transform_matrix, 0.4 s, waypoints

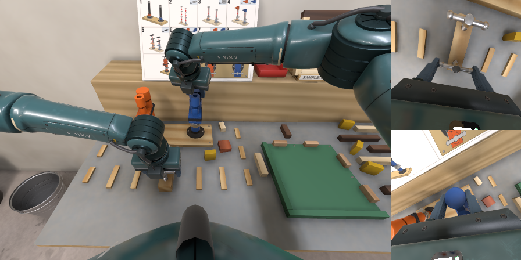R 601 -1 208, 53 -15 -84, -28 -96 0, 43. L 371 93 76, 20 0 -98, 0 -100 0, 77. Base. Head 0 44. Camera 111 0 501, 72 0 -69, 0 -100 0
right matrix: 0.804 -0.278 0.526 0.601 -0.234 -0.961 -0.151 -0.001 0.547 -0.002 -0.837 0.208; gripper: 0.043
left matrix: 0.979 -0.001 0.204 0.371 -0.001 -1.000 0.001 0.093 0.204 -0.001 -0.979 0.076; gripper: 0.077
base: 0.000 0.000 0.000
head: -0.001 0.767

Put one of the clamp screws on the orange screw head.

right matrix: 0.693 -0.563 0.450 0.601 -0.473 -0.827 -0.305 0.000 0.544 -0.002 -0.839 0.207; gripper: 0.034
left matrix: 0.979 -0.001 0.203 0.371 -0.001 -1.000 0.001 0.093 0.203 -0.001 -0.979 0.076; gripper: 0.067
